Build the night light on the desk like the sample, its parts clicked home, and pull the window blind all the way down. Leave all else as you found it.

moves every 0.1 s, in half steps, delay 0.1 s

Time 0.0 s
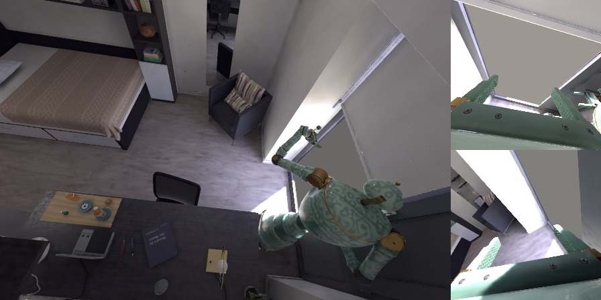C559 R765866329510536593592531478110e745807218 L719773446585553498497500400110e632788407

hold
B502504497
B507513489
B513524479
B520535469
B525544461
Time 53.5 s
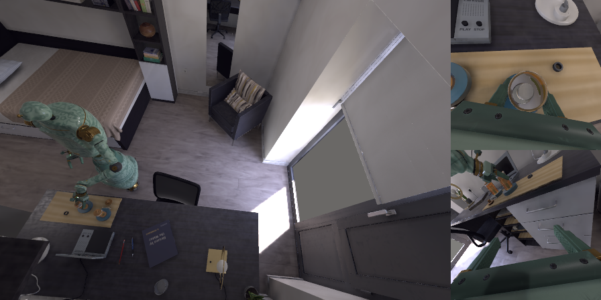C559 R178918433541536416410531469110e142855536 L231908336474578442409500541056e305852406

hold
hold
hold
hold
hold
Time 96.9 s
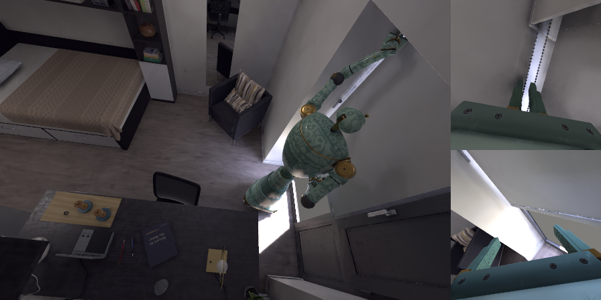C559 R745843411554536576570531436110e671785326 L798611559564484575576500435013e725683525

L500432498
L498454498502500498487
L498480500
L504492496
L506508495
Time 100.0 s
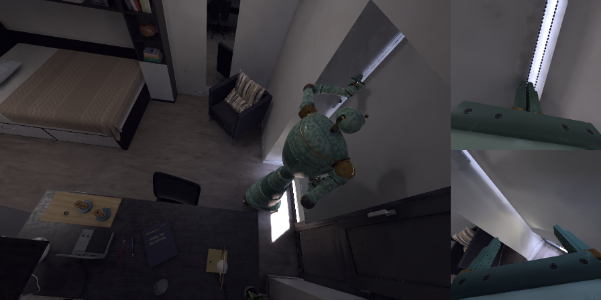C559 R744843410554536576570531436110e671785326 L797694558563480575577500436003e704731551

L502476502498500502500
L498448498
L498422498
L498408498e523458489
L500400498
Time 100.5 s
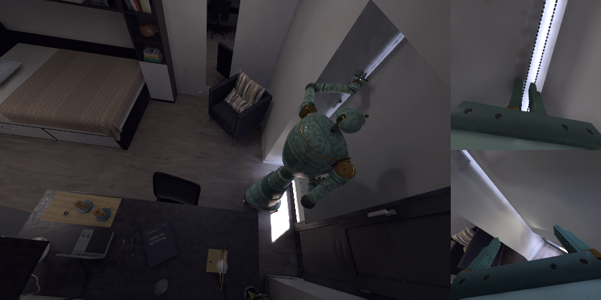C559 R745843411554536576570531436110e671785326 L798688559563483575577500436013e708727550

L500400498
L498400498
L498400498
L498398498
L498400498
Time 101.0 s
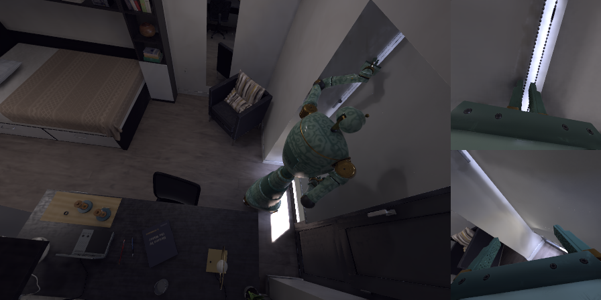C559 R745843411554536576570531436110e671785326 L798657559563483575577500436013e716714545

L498398498
L500400498
L498400498
L498398498
L498398498
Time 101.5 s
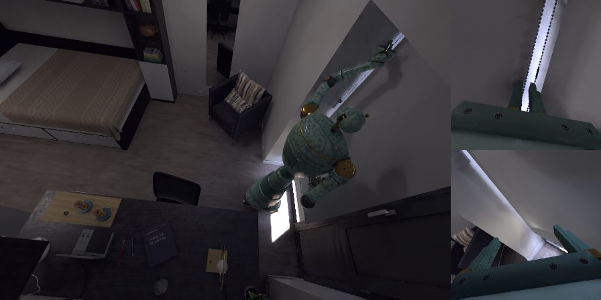C559 R745843411554536576570531436110e671785326 L798630559563484575577500436013e724696535

L498398498
L500404498
L500412498502500498500
L500434498
L498456498502500498487e486442415
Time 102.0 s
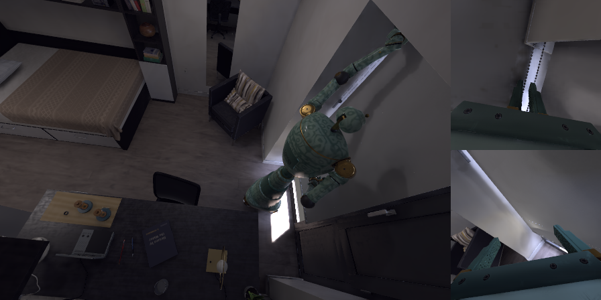C559 R745843411554536576570531436110e671785326 L798604559564484575576500435013e725674515

L498478502e490466445
L504492496
L504508496
L504528496
L504556496
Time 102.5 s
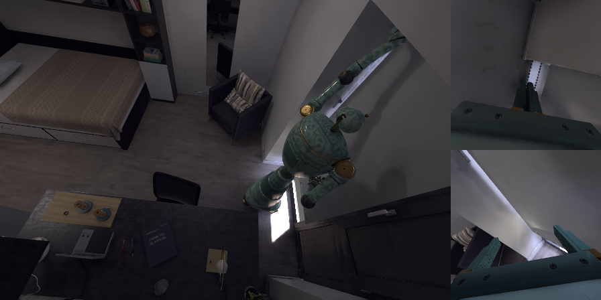C559 R745843411554536576570531436110e671785326 L797599559563484576577500436003e723669508

L506586497
L506604497
L506614497
L506614497
L506614497
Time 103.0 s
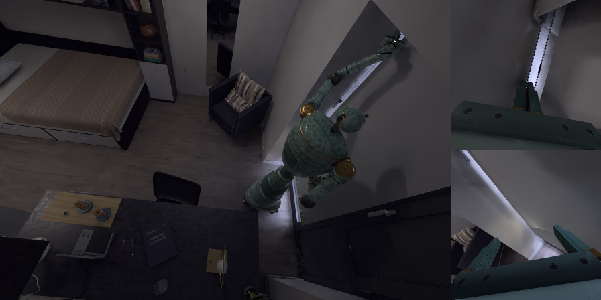C559 R745843411554536576570531436110e671785326 L797620559563480575577499436003e723690531

L506616497
L506616497
L506616497
L506616497
L506618497
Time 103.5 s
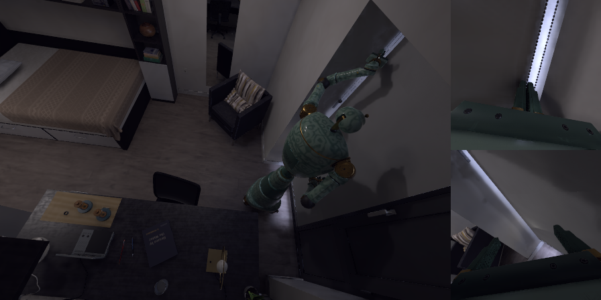C559 R745843411554536576570531436110e671785326 L797647559563480575577499436003e718709543

L506616499
L506604499
L506582499
L506556499
L506536499
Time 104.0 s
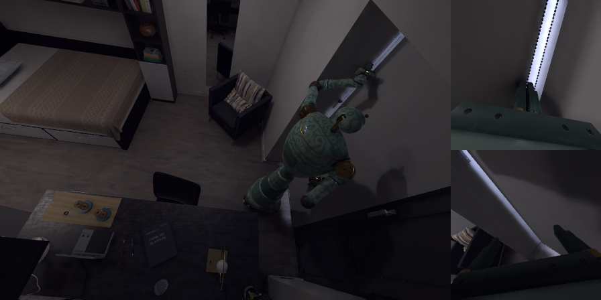C559 R745843410554536576570531436110e671785326 L797671559563479575577499436003e711722549

hold
hold
hold
L506520499
L506524499
L506528499e492500503
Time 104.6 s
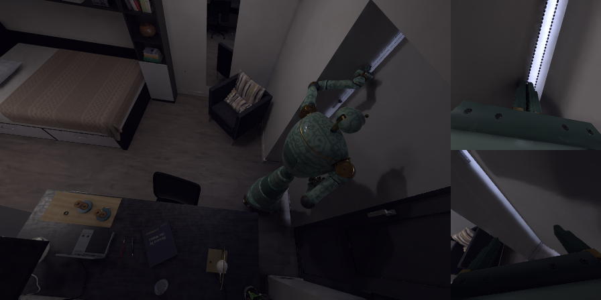C559 R745843410554536576570531436110e671785326 L797674559563480575577500436003e710723549

L506528499
L506528499
L506530499
L506530499
L506530499
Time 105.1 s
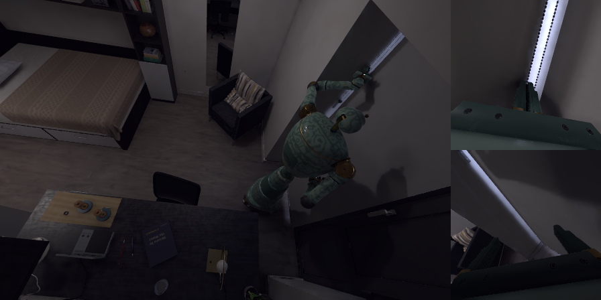C559 R745843410554536576570531436110e671785326 L797677559563480575577499436003e709723550

L506530499
L506530499
L506530499
L506530499
L506530499
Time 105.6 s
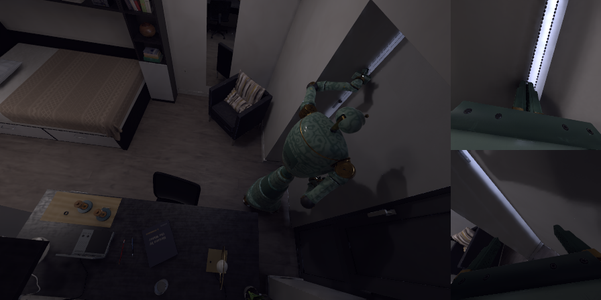C559 R745843410554536576570531436110e671785326 L797679559563480575577499436003e708725550

L506530499
L506530499
L506530499
L506532499
L506532499
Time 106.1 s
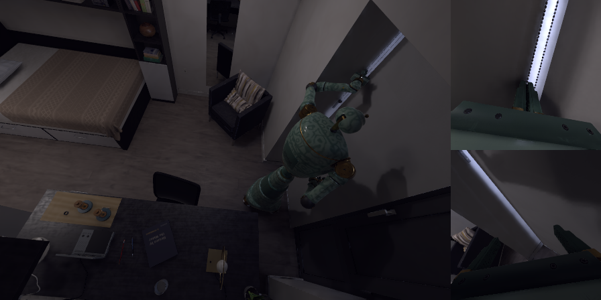C559 R745843410554536576570531436110e671785326 L797682558563480575577499436003e707726550

L502502502500500500500
hold
hold
hold
hold
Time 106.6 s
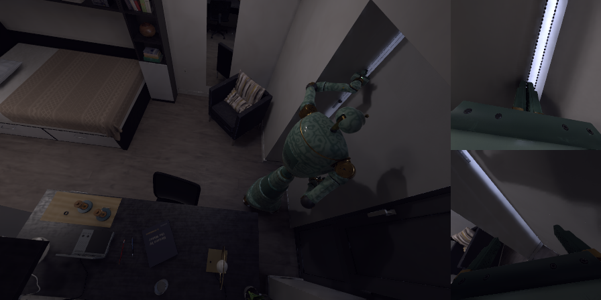C559 R745843410554536576570531436110e671785326 L797682558563479575577500436003e707726550

hold
L502504502498500500510
hold
L500502500
L484500484
L468500467500500500514
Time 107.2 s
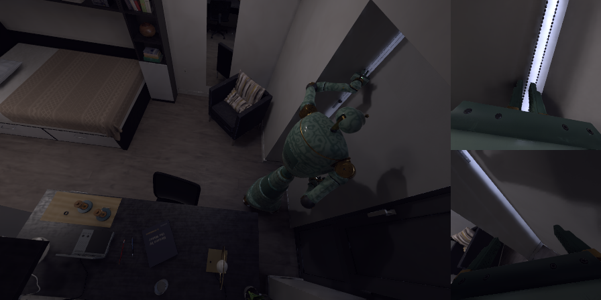C559 R745843411554536576570531436110e671785326 L797682559563480575577499436013e707726550

L451500457
L436500453500500500516
L430502454
L435500459500500500507
L450500470
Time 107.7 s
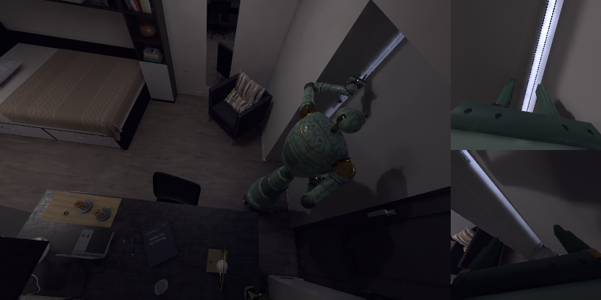C559 R745843410554536576570531436110e671785326 L785682549563479575576499435043e704727551

L465500480500498500500
L483498490
hold
L500500500
hold
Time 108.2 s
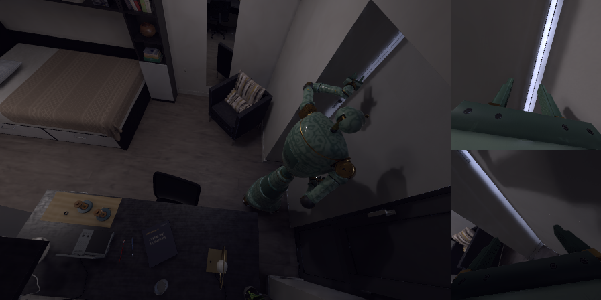C559 R745843411554536576570531436110e671785326 L775682542563479575577499436050e703728552

L498500500
hold
hold
hold
hold
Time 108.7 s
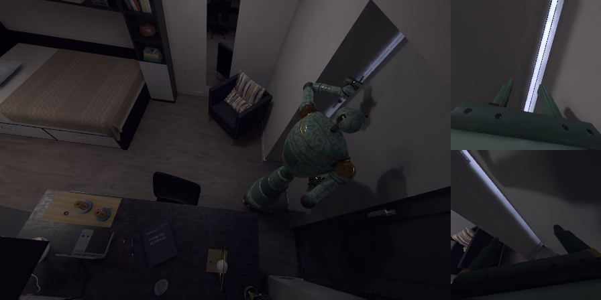C559 R745843411554536576570531436110e671785326 L775682542563479575577499436050e702728552

hold
hold
hold
hold
hold
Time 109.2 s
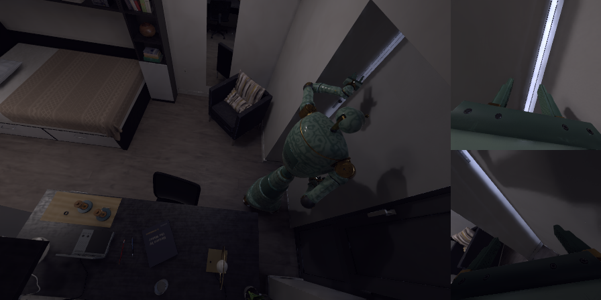C559 R745843411554536576570531436110e671785326 L775682542563479575577499436050e702728552

done
